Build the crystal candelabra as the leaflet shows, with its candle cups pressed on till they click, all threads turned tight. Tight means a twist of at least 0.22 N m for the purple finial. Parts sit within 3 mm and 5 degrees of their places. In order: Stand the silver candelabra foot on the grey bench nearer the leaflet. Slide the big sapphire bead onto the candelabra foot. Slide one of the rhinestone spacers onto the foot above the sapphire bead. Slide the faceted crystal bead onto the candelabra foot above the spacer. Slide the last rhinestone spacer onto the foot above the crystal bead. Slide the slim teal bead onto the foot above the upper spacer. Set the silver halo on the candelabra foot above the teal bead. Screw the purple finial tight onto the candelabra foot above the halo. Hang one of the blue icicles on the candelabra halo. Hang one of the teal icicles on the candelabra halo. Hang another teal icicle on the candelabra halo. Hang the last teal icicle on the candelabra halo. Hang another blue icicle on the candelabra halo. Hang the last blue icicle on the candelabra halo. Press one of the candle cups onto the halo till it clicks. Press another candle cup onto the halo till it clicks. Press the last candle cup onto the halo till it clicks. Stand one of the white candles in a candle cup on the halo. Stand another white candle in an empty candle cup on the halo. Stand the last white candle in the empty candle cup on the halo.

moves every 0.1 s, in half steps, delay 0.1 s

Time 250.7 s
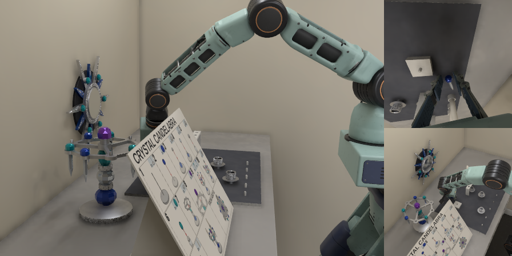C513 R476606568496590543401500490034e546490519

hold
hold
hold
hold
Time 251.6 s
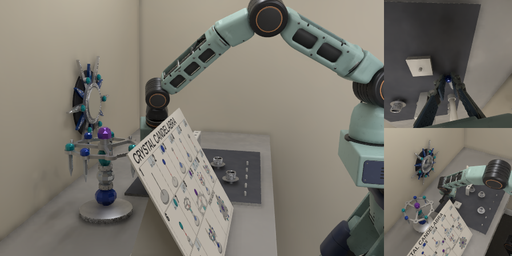C513 R476606568496590543401500490018e546489520

R500454500
R500456500
R500468500
R500486500
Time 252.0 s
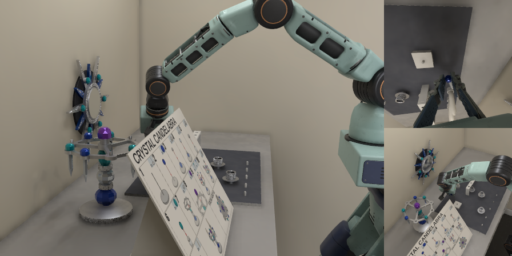C513 R476597568496590543401500490018e549484520

hold
hold
R498490496496504502500
R499476489492508502500
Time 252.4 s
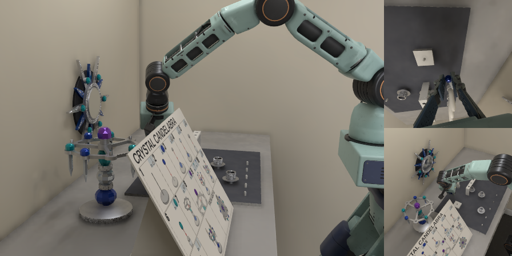C513 R476595568496590543401500490018e550483520

R500458482483512502500
R497446477476516502500
R498438474471516502500
R497436472470516503500
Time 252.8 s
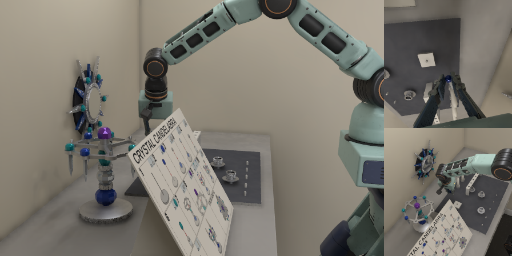C513 R475587565498595532400498499018e553479525

R497438472468516504500
R498438471466514505500e521476534
R498438471466510505500
R497440470466508505500
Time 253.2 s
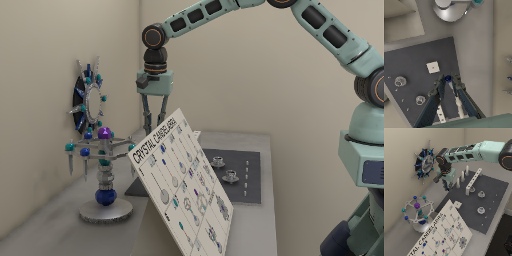C513 R475573558497600509401496511018e557473533

R495450466465506503500
R496460459465504503500
R495468448465502503500
R495474444464498501500
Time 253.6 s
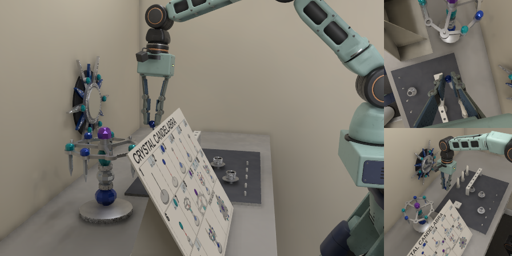C513 R474561550494598484402497517018e561470541

R494478442464496501500
R495482444464496501500
R495480444464496501500
R494480446465496503500
